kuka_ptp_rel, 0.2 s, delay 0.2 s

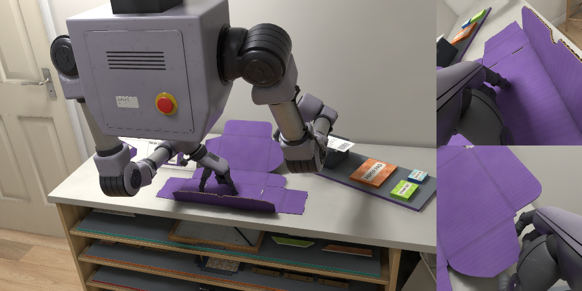R joints 20 11 70 -143 70 139, 543 -166 73, -14 8 -99, 81 59 -7, 27, tips 15 18 108, 24 76 110, 5 43 74, -11 40 66, -27 37 59. L joints -6 -7 89 -150 79 95, 345 24 12, -1 0 -100, -18 98 0, 73, tips 15 13 122, 26 -107 124, 5 -44 74, -11 -40 66, -27 -37 60. Torso joints 635. Base. Camera -794 -418 829, 83 31 -47, 31 -95 -9

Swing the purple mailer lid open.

R: PTP_REL {A1 -0.56, A2 0.29, A3 1.05, A4 0.77, A5 0.38, A6 -0.18}
R: GRIP(26.3)
L: GRIP(58.7)
